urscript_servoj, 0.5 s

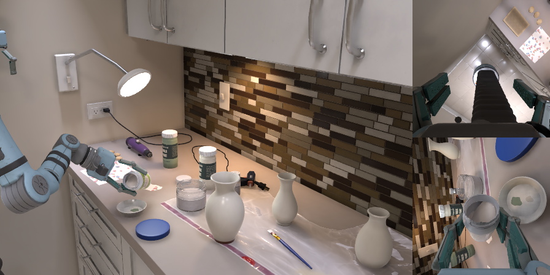R joints -8 28 112 -24 -81 -25, 365 -485 86, 41 -72 -56, -34 45 -83, 58. L joints 99 -14 16 2 -115 15, 538 85 367, 0 0 -100, 0 -100 0, 120. Torso joints 494. Camera -746 -947 617, 93 20 -31, 21 -98 0
servoj([-0.1344, 0.4855, 1.9547, -0.4200, -1.4156, -0.4324]) # right
rq_move(132) # right
servoj([1.7236, -0.2422, 0.2836, 0.0403, -2.0057, 0.2566]) # left
rq_move(0) # left
set_torso([0.494])

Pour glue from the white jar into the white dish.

servoj([-0.1430, 0.4939, 1.9504, -0.4177, -1.4029, -0.2767]) # right
rq_move(142) # right
servoj([1.7148, -0.2419, 0.3031, 0.0382, -2.0166, 0.2561]) # left
